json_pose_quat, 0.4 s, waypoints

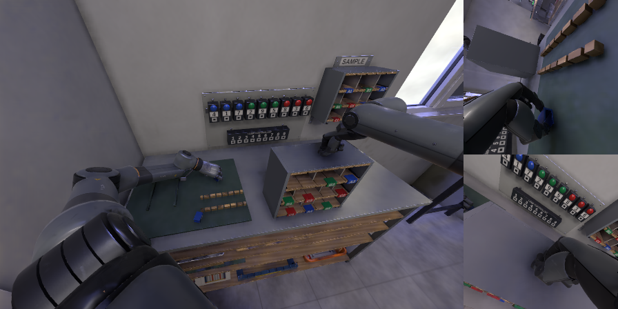R 687 34 280, -14 -7 -99, 76 63 -16, 0, tips 37 65 99, 25 45 63, 6 40 65, -13 37 59. L 548 466 30, 57 4 -82, -24 96 -11, 7, tips 17 -31 123, 25 -64 125, 6 -45 63, -14 -43 56. Base. Head 37 38. Camera 112 51 644, 64 47 -61, 60 -80 0
{"right": {"position": [0.687, 0.034, 0.280], "rotation": [0.049, -0.423, -0.903, 0.064], "gripper": 0.000, "thumb": [0.037, 0.065, 0.099], "index": [0.025, 0.045, 0.063], "middle": [0.006, 0.040, 0.065], "ring": [-0.013, 0.037, 0.059]}, "left": {"position": [0.548, 0.466, 0.030], "rotation": [0.302, -0.132, 0.944, -0.019], "gripper": 0.007, "thumb": [0.017, -0.031, 0.123], "index": [0.025, -0.064, 0.125], "middle": [0.006, -0.045, 0.063], "ring": [-0.014, -0.043, 0.056]}, "base": [0.000, 0.000, 0.000], "head": [0.641, 0.663]}

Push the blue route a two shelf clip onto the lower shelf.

{"right": {"position": [0.687, 0.031, 0.254], "rotation": [0.053, -0.422, -0.901, 0.090], "thumb": [0.036, 0.050, 0.114], "index": [0.025, 0.044, 0.063], "ring": [-0.013, 0.037, 0.060]}, "left": {"position": [0.547, 0.467, 0.027], "rotation": [0.300, -0.132, 0.945, -0.018], "gripper": 0.013, "thumb": [0.016, -0.026, 0.123], "index": [0.025, -0.068, 0.125], "ring": [-0.013, -0.043, 0.056]}, "base": [0.000, 0.000, -0.001]}
